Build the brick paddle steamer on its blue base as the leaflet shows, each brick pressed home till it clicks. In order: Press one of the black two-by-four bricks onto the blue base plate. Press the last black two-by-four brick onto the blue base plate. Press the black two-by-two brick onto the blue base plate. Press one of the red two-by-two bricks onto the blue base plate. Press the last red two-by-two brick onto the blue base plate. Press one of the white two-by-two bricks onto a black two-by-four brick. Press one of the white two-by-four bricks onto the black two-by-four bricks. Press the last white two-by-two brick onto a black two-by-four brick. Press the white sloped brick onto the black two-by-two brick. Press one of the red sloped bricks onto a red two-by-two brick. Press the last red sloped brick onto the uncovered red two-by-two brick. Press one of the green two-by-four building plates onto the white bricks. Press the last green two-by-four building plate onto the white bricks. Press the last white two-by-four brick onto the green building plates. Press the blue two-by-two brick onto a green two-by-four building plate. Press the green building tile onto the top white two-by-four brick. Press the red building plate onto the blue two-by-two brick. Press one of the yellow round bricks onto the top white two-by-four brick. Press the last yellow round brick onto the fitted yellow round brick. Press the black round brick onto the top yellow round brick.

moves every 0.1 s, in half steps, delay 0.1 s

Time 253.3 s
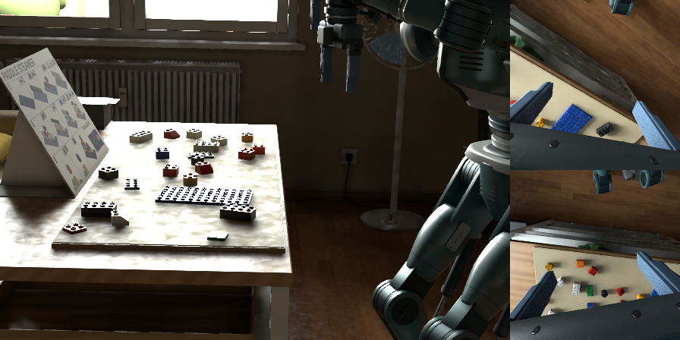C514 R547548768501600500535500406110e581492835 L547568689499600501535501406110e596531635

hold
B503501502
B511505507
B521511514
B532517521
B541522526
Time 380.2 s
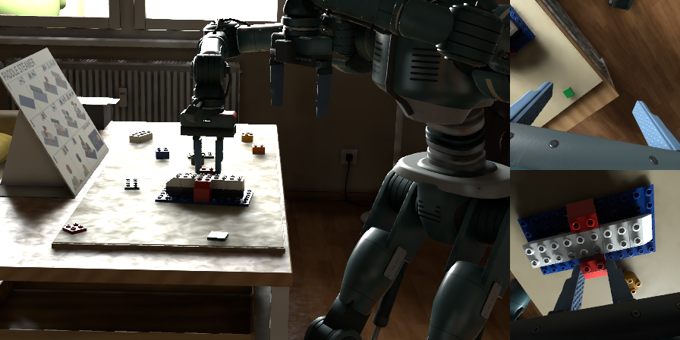C514 R481617686501600500401501510030e485554761 L523568620499600500561501421110e586531582

hold
hold
R498504499
R497502496
hold
hold
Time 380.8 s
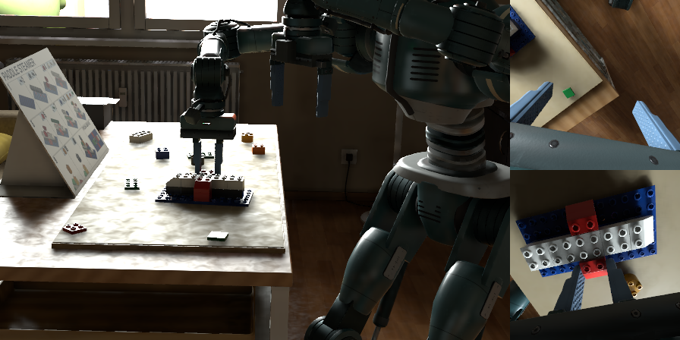C514 R481617686501600500401501510030e485554760 L523568620499600500561501421110e586531582

R498504499500502500500
R500506500
R500512500500500500500
R500520500
R500522500497500501500
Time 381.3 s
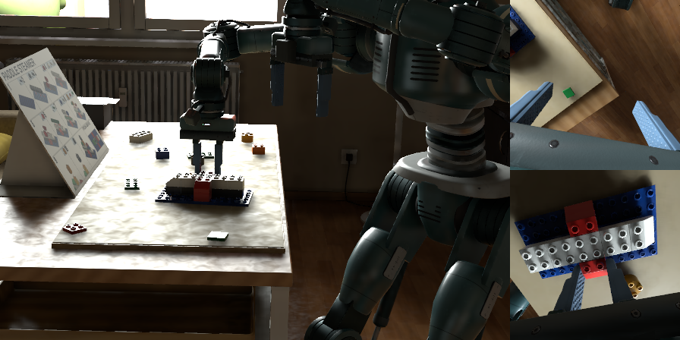C514 R481618686501600500401501511030e485554760 L523568620499600500561501421110e586531582

R500522500496500500500
R498524499501500503500
R499524502505500503500
R499524502505500498500
R502524501504500493500
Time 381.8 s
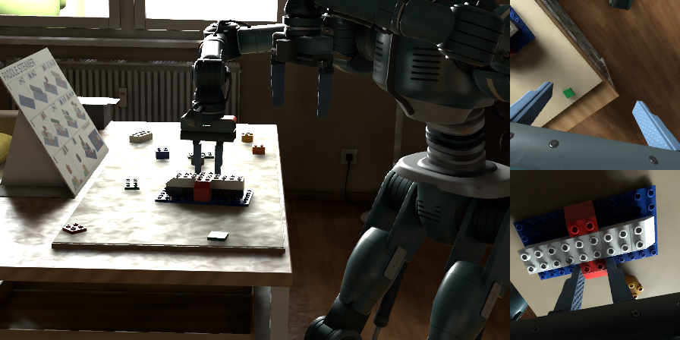C514 R481618686500600500401500511030e485555760 L524568620499600500561501421110e586531582

R502524501502500496500
R500522500500500500500
R500512500
R500504500
R500502500
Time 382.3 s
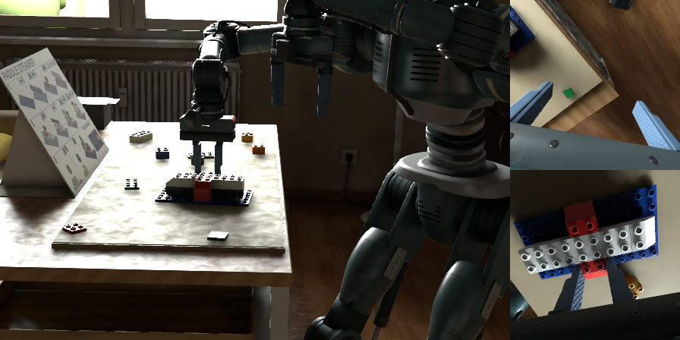C514 R481618686501600500401501511030e485555760 L523568620499600500561501421110e586531582

hold
hold
hold
R500502500500500500515
hold
hold
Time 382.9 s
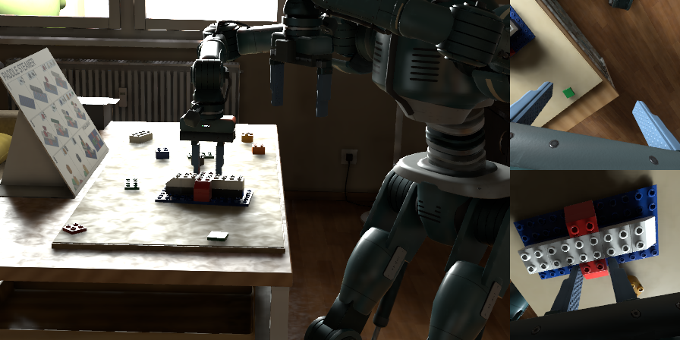C514 R481619686501600500401501511040e485555760 L523568620499600500561501421110e586531582

hold
R500496500
R500480500
R495464502
R471456508500496500500
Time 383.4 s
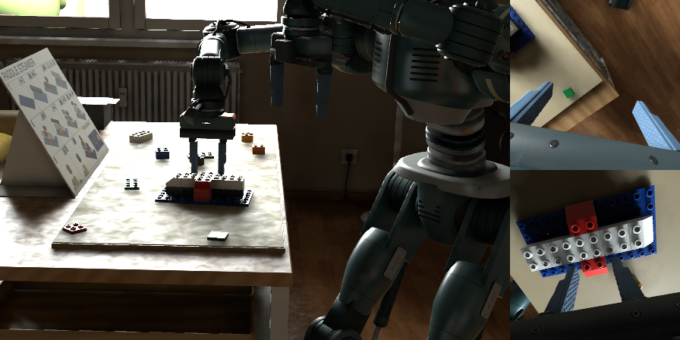C514 R481616686501600500401501511045e485554760 L523568620499600500561501421110e586531582

R442460515500490500500
R418482523500484500500
R406506525500482500500
R402522528502480501500
R400524527501480503500e494500486
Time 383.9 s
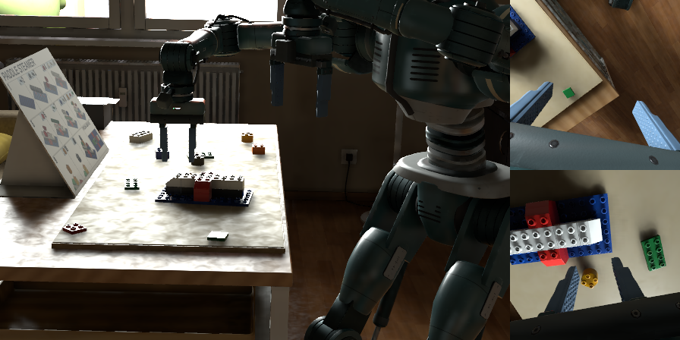C514 R463611691501600500400501499045e485552762 L523568620499600500561501421110e586531582

R406524525499482502500e496500487
R414520523499484502500
R433518517499488502500
R454514510499492502500
R477506506
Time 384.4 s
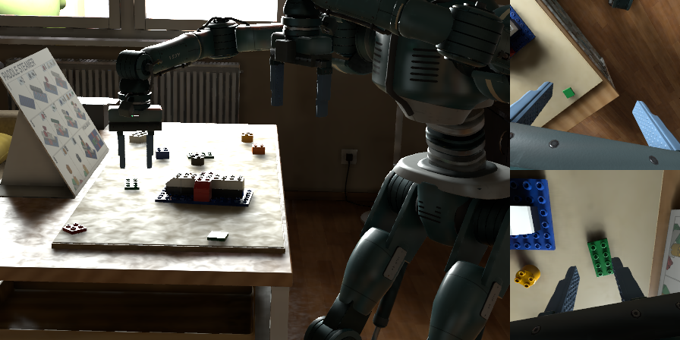C514 R441617696501600500401501485045e484553758 L523568620499600500561501421110e586531582

R493502501502498501500
hold
hold
R501518503
R503538504
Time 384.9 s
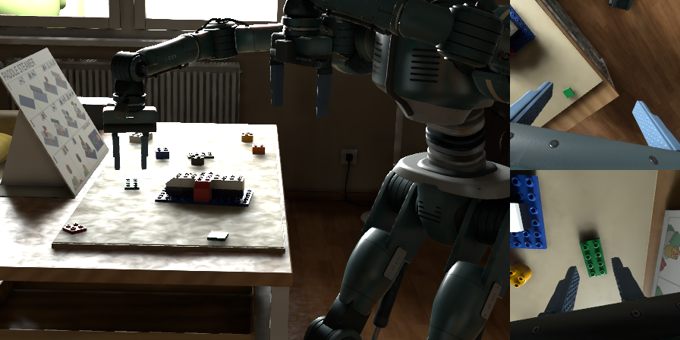C514 R439617697500600500401500483045e484553756 L523568620499600500561501421110e586531582

R503546504
R502540501
R500524500
R500510500
hold
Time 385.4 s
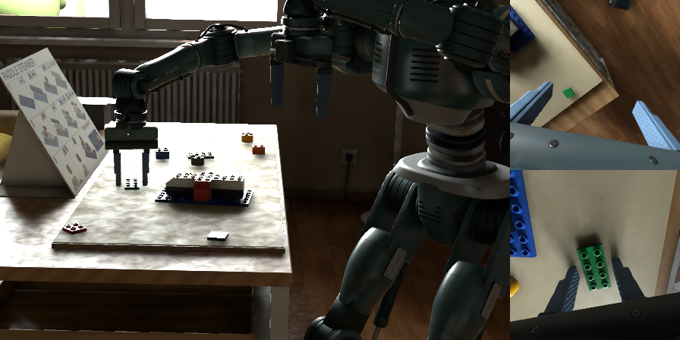C514 R439626697500600500401500483045e484556755 L523568620499600500561501421110e586531582

hold
R500500500500500500460
R500500500500500500460
R500500500500500500460
hold
hold
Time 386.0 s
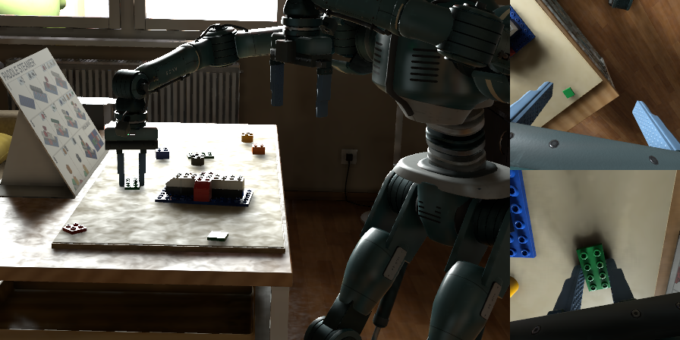C514 R439626697500600500401500483030e484557755 L523568620499600500561501421110e586531582

hold
R500490500
R500472500
R500458500
R500458500
R500468500
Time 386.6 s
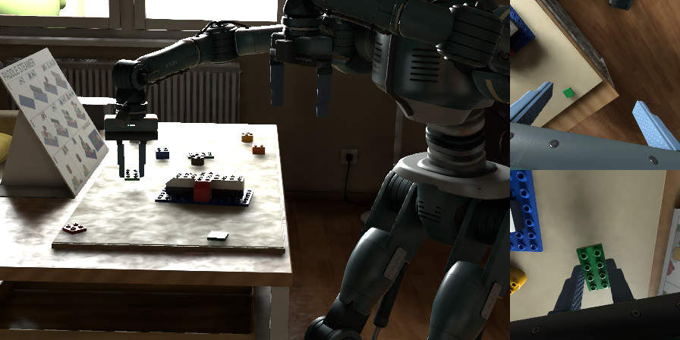C514 R439620697500600500401500483030e484555756 L523568620499600500561501421110e586531582

hold
hold
hold
R514488494500494500500
R532474487500482500500
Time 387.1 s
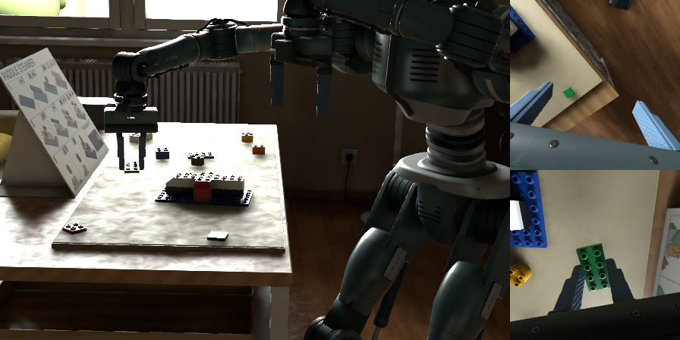C514 R440617697500600500401500483030e484553757 L523568620499600500561501421110e586531582

R557470478500464500500
R578476468498448499500
R587482464498438499500
R589484463501434498500
R588486465501434498500e497488494
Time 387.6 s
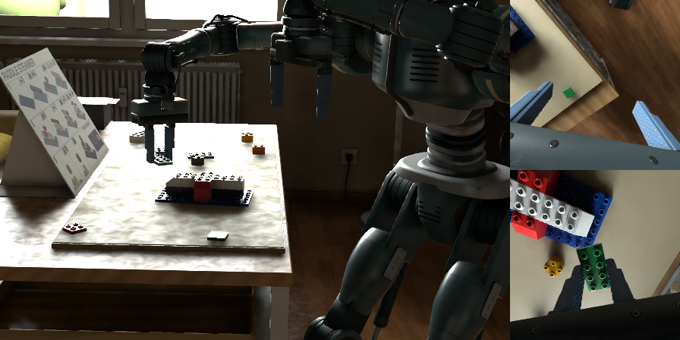C514 R458611690500600500417500444030e485551760 L523568620499600500561501421110e586531582

R587488464501432498500e496492487
R587488464501434498500e495498484
R589490463501434498500e493500474
R589498463500436500500e492502471
R587504464498442499500e493502467
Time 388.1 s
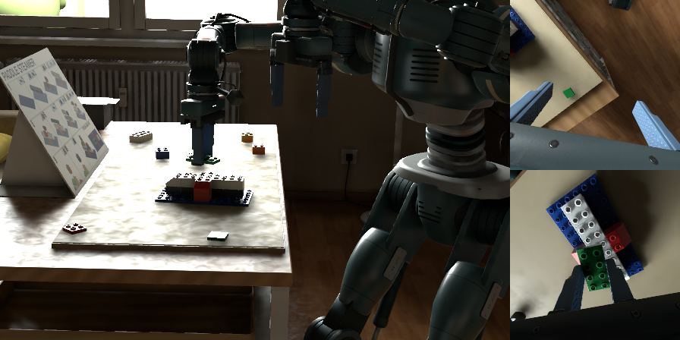C514 R481608681500600500465500406030e483550756 L523568620499600500561501421110e586531582

R560520475499460497500
R532530487501478498500
R511522497
hold
hold
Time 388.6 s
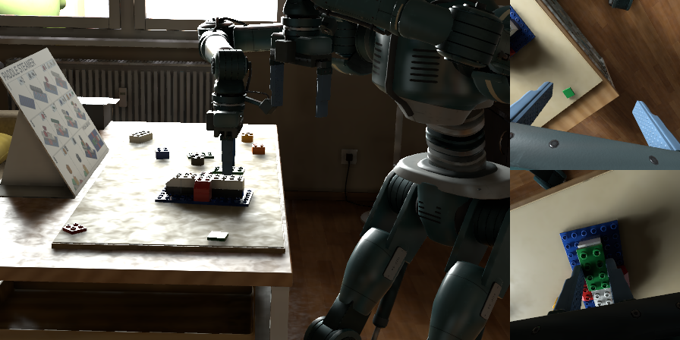C514 R492612676501600500490500400030e482552750 L523568620499600500561501421110e586531582

R500500500
R500502500
R500508500
R499514502
R499514502
hold
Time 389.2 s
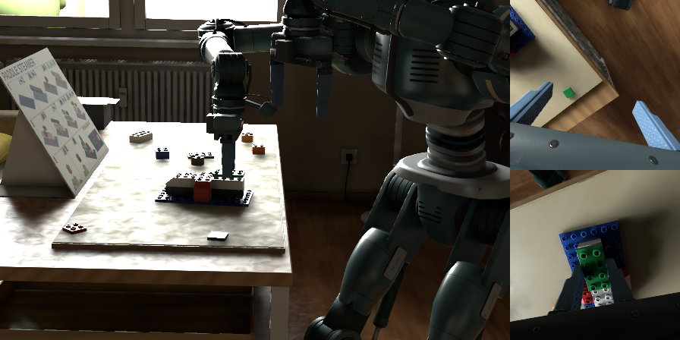C514 R492614676501600500490500401030e482553750 L523568620499600500561501421110e586531582

R500502500
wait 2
R500512500
R500522500
R500528500502500496500
R501530498501500494500
R501528498498500499500
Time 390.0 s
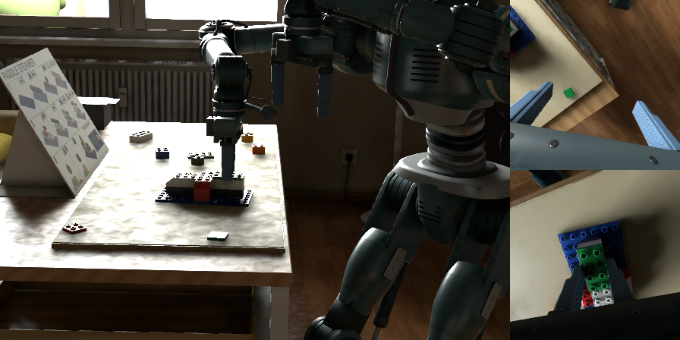C514 R492615676501600500490500401030e482554750 L524568620499600500561501421110e586531582

R498526499495500504500
R500526500502500505500
R499526502508500502500
R500526500505500498500
R500524500499500497500
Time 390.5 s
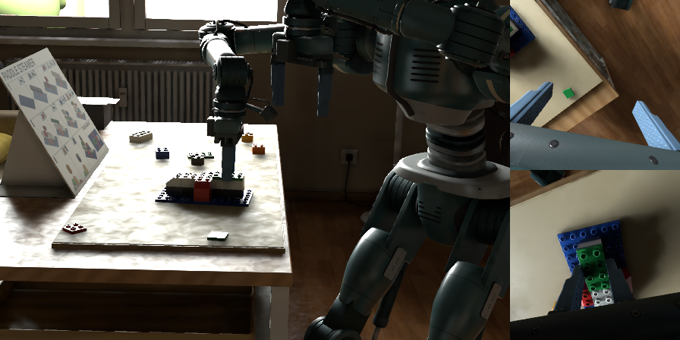C514 R492615676499600501490501401030e482554750 L524568620499600500561501421110e586531582

R500514500
R500504500
R500500500
hold
hold
R500500500501500498515
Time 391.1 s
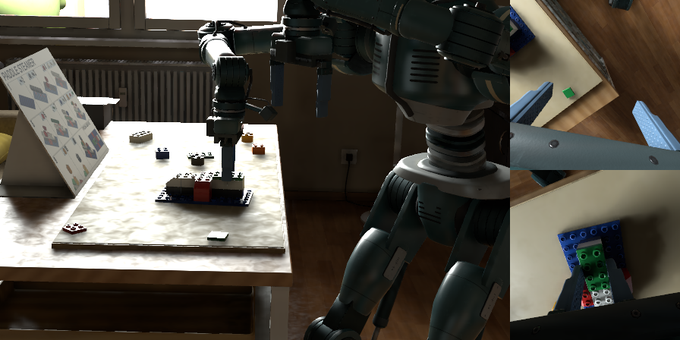C514 R492615676500600500490500401030e482554750 L523568620499600500561501421110e586531582

hold
hold
hold
hold
hold
R500492500
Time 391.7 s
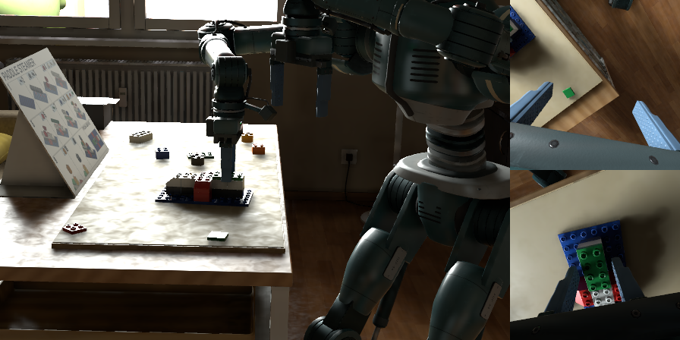C514 R492615676501600501490501401045e482554750 L523568620499600500561501421110e586531582

R500474500
R495460518500498500500
R488458548500496500500
R480470577500494500500
R476490593500492500500
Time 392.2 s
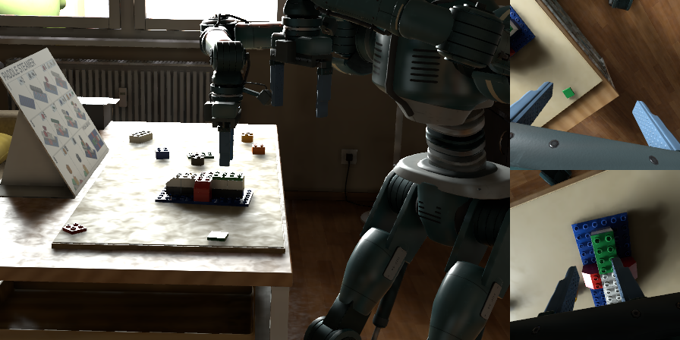C514 R490607686500600501492501400045e485550760 L523568620499600500561501421110e586531582

R475506600500492500500
R473514603500490500500
R473514603500490500500
R475516604500490500500
R475514600500490500500
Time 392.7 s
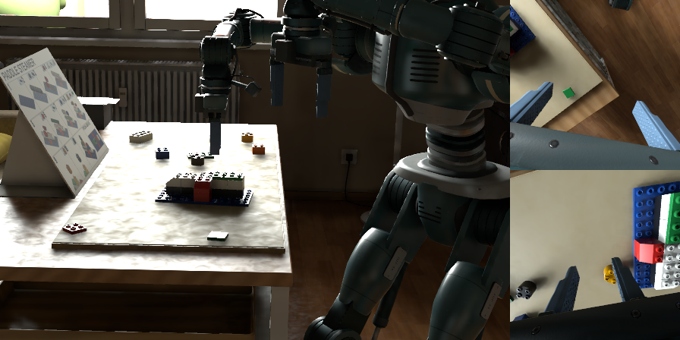C514 R483609710500600500500500400045e495549781 L523568620499600500561501421110e586531582

R474514602502490501500
R473514603502492501500
R473516603500492500500
R474514602501490498500
R476514602503490499500e558490540
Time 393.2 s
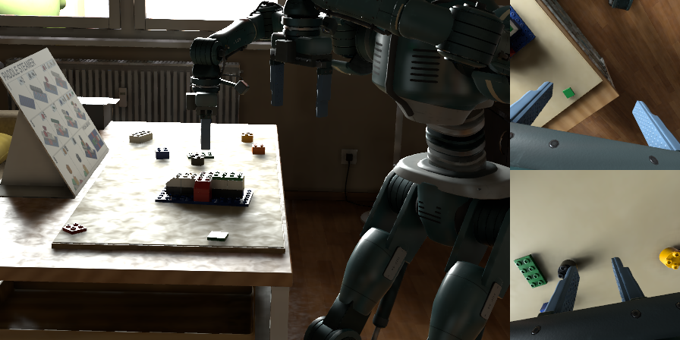C514 R476613737500600500509500400045e512545799 L523568620499600500561501421110e586531582

R475514600502492501500e554498535
R475514595500492500500e546494524
R479510579500494500500e535492519
R487508559500496500500
R490504536
